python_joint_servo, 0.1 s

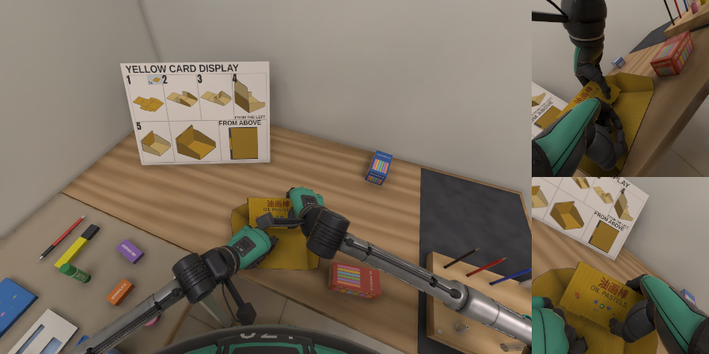R joints 17 39 -57 122 -6 -70 75, 396 -61 49, 16 16 -97, 99 -6 15, 34, tips 15 23 123, 21 71 124, 4 74 124, -12 78 122, -27 81 110. L joints -7 35 -44 121 7 -36 14, 310 3 2, 20 -19 -96, -69 67 -28, 0, tips 17 -39 106, 19 -56 108, 7 -43 74, -9 -40 66, -22 -39 60. Torso joints 344. Base. Head 0 49. Camera 91 0 575, 63 0 -78, 0 -100 0
right.servo_j([0.301, 0.682, -0.997, 2.132, -0.111, -1.215, 1.302])
right.gripper.move(0.034)
right.move_thumb(0.015, 0.023, 0.123)
right.move_index(0.021, 0.071, 0.124)
right.move_middle(0.004, 0.074, 0.124)
right.move_ring(-0.012, 0.078, 0.122)
right.move_little(-0.027, 0.081, 0.110)
left.servo_j([-0.118, 0.618, -0.777, 2.109, 0.120, -0.633, 0.237])
left.gripper.move(0.000)
left.move_thumb(0.017, -0.039, 0.106)
left.move_index(0.019, -0.056, 0.108)
left.move_middle(0.007, -0.043, 0.074)
left.move_ring(-0.009, -0.040, 0.066)
left.move_little(-0.022, -0.039, 0.060)
torso.move(0.344)
base.move(0.000, 0.000, 0.000)
head.move(0.001, 0.852)

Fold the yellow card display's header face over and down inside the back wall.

right.servo_j([0.251, 0.688, -1.003, 2.103, -0.257, -1.127, 1.388])
right.gripper.move(0.031)
right.move_thumb(0.015, 0.026, 0.124)
right.move_index(0.021, 0.070, 0.124)
right.move_middle(0.004, 0.073, 0.125)
right.move_little(-0.028, 0.084, 0.110)
left.servo_j([-0.126, 0.614, -0.778, 2.073, 0.111, -0.588, 0.235])
left.gripper.move(0.001)
left.move_thumb(0.018, -0.034, 0.109)
left.move_index(0.019, -0.055, 0.108)
left.move_middle(0.006, -0.044, 0.074)
left.move_ring(-0.010, -0.040, 0.065)
left.move_little(-0.021, -0.039, 0.060)
